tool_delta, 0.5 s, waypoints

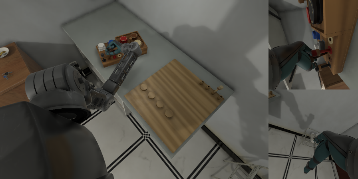R 342 573 -440, 0 100 0, 95 0 31, 96, tips 15 -12 123, 21 106 124, 4 106 125, -13 107 122. L -185 637 601, -88 44 -17, 22 5 -98, 5, tips 16 -36 123, 23 -54 124, 6 -57 124, -10 -43 57. Base. Head 72 64. Camera 1501, 0 90 44, 100 0 0

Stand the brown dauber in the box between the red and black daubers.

R500500500t500500500i500500500m500500500r500500500 L500500500499499501496t499496501i501503501m500506501r500503510 B499500500 E499500
